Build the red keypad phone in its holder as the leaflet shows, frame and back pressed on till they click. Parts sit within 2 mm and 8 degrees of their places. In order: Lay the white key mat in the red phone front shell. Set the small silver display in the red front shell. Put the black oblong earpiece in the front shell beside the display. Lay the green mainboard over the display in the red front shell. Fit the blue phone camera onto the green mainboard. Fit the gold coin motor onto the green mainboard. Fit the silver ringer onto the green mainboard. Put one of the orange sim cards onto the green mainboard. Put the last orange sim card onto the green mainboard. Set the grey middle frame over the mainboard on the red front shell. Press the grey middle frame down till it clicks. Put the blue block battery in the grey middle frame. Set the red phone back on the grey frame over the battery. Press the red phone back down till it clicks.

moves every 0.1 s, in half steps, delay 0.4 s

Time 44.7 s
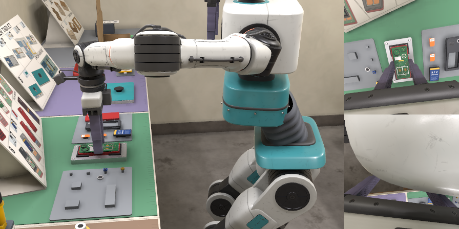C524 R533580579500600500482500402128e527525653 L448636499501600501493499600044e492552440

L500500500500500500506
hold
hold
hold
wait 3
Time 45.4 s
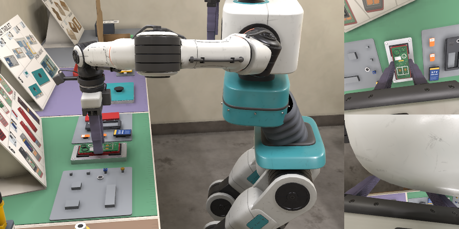C524 R533580579500600500482500402128e527525653 L448636499501600501493499600044e492552440

hold
L500494500
L501486497500500500468
L504484485
L509488469
L518492449
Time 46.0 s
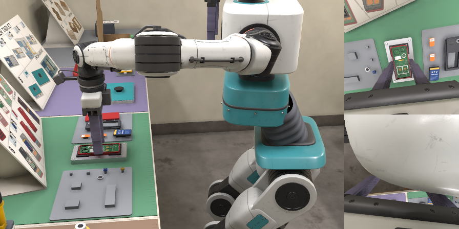C524 R533580579500600500482500402128e527525653 L448636499501600501493499600050e492552440

L523494433498500501500
L523500424
L523506429
L517512443497500499500
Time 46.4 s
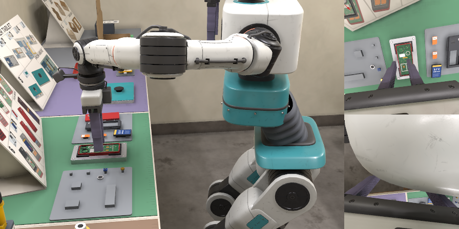C524 R533580579500600500482500402128e527525653 L449633495501600502493499600033e495552437

L512514461
L506514479
L501510493e502498499
L500506500e500494500
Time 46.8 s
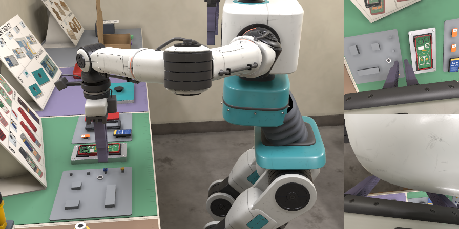C524 R533580579500600500482500402128e527525653 L454633478500600501493499600018e506555426

hold
hold
hold
L500508500
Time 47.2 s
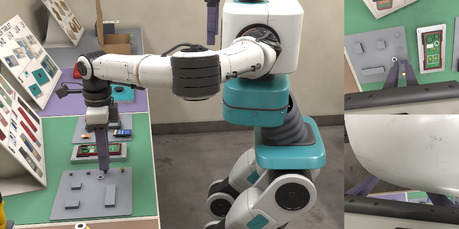C524 R533580579500600500482500402128e527525653 L455636474500600500493500600018e509557423

L500514500
L500512500
L500508500
hold
L500502500
